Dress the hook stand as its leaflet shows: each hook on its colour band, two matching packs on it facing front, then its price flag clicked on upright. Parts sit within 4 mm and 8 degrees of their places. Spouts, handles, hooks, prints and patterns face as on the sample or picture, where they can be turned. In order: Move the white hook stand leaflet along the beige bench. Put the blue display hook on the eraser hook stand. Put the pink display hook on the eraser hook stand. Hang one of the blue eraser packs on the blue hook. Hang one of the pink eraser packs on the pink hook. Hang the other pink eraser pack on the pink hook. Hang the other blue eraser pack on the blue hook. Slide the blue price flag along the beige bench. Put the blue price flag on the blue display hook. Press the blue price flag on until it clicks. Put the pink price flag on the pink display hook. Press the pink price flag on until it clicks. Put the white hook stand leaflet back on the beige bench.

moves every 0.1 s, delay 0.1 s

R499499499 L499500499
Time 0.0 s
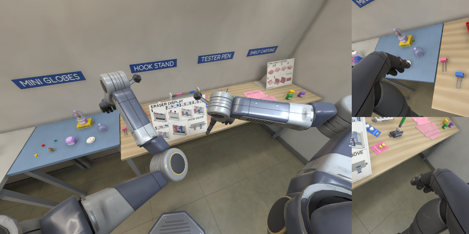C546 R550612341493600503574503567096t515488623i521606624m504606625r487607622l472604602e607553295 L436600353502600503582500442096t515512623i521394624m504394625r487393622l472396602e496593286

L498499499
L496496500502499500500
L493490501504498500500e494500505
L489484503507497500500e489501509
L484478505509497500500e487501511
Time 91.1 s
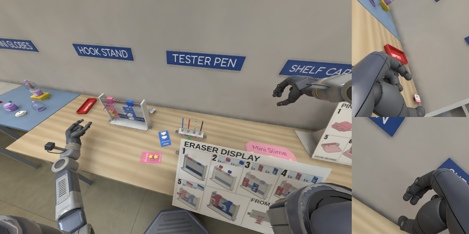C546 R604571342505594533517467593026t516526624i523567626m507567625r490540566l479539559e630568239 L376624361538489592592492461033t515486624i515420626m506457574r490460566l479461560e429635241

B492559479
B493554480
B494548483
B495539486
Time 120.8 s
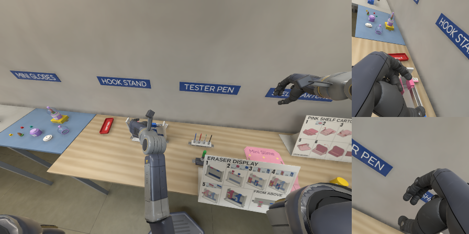C546 R604570342505594533517467593026t516526624i523567626m507567625r490540566l479539559e626567237 L460615355510550586599502487033t515486624i515420626m506457575r490459566l478461560e493623236

R499488498e500488498 L500489499e497486498
R499493498e500494499 L499494499e499492499
hold
R499499499
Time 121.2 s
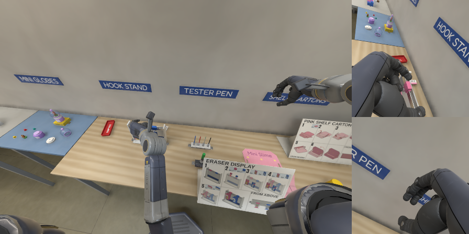C546 R604572342505594533517467593026t516526624i523567626m507567625r490540566l479539559e626568237 L460617355510550586599502487033t515486624i515420626m506457575r490459566l478461560e492623235

hold
hold
hold
B501501498
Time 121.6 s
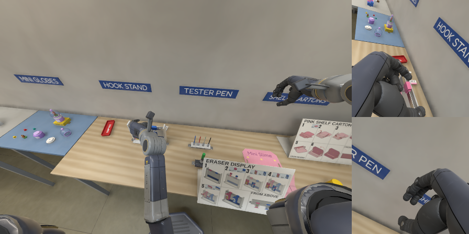C546 R604572342505594533517467593026t516526624i523567626m507567625r490540566l479539559e626568237 L460616355510550586599502487033t515486624i515420626m506457575r490459566l478461560e492623235

B503507494
B506516487
B509524480
B512532474
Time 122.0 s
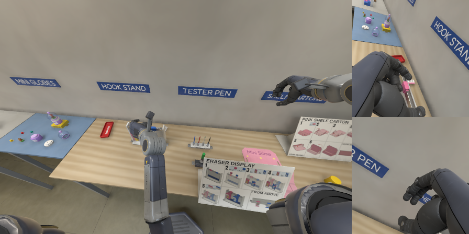C546 R603572342505594533517467593026t516526624i523567626m507567625r490540566l479539559e625568238 L459616355510550586599502487033t515486624i515420626m506457575r490459566l478461560e491623235

B515539468
B518545463
B520550458
B522555454
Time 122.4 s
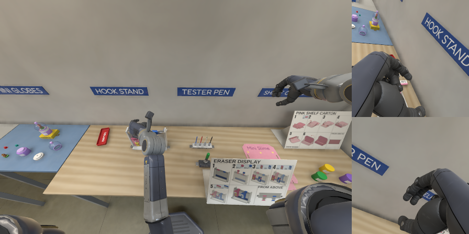C546 R603572342506594533517467593026t516526624i523567626m507567625r490540566l479539559e626567237 L459616355510550586599502487033t515486624i515420626m506457575r490459566l478461560e492623236

B524559451
B525561449
B526563447
B526564447
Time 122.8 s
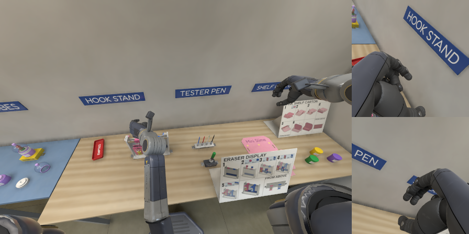C546 R603572342505594533517467593026t516526624i523567626m507567625r490540566l479539559e626568237 L460616355510550586599502487033t515486624i515420626m506457575r490459566l478461560e492623236

B526563447
B525561448
B524559450
B523556453
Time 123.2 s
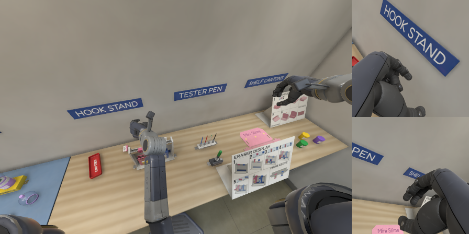C546 R604572342506594533517467593026t516526624i523567626m507567625r490540566l479539559e627568237 L460616355511550586599502487033t515486624i515420626m506457575r490459566l478461560e493623236

B521551457
B518546462
B516540467
B513533472
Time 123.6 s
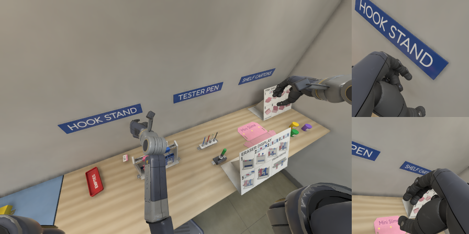C546 R604572342506594533517467593026t516526624i523567626m507567625r490540566l479539559e627568236 L461617355511550586599502487033t515486624i515420626m506457575r490459566l478461560e493623235

B510526478
B506518485
B503510492
hold
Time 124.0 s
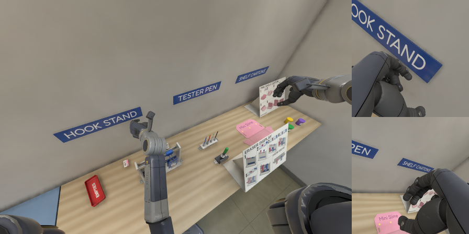C546 R604571341506594533517467593026t516526624i523567626m507567625r490540566l479539559e627568236 L461617354511550586599502487033t515486624i515420626m506457575r490459566l478461560e493623235

hold
hold
hold
hold
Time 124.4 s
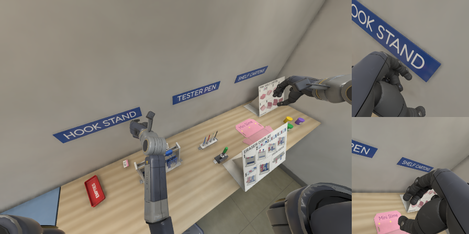C546 R604572342505594533517467593026t516526624i523567626m507567625r490540566l479539559e626568237 L460616355510550586599502487033t515486624i515420626m506457575r490459566l478461560e491623236

hold
hold
hold
hold
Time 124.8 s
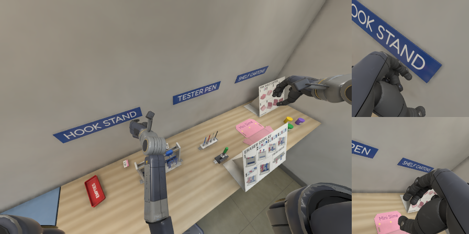C546 R604572342506594533517467593026t516526624i523567626m507567625r490540566l479539559e627568237 L460616355510550586599502487033t515486624i515420626m506457575r490459566l478461560e492623235

hold
L498499498499504501500t500506500i500494500
L497499497498508502500
L496502494497511503500
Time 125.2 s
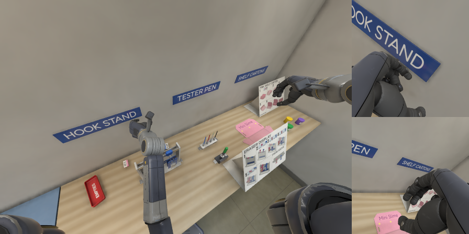C546 R604572342505594533517467593026t516526624i523567626m507567625r490540566l479539559e626568237 L460616354515551585598503481039t515490624i515415626m506457575r490459566l478461560e491624235

L497504492497514504500
L499508492497516505500
L499514493496516506500
L500520495496516506500
